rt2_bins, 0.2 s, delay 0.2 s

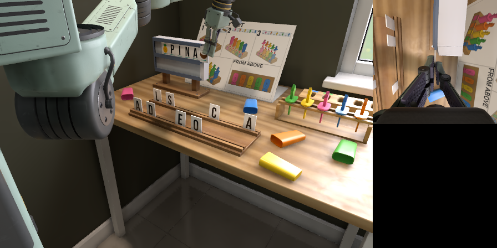R 821 300 193, -7 24 -97, 97 25 0, 2. Camera 123 -398 426, 56 68 -48, 76 -65 -2

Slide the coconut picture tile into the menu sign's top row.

0 127 132 128 128 128 128 255
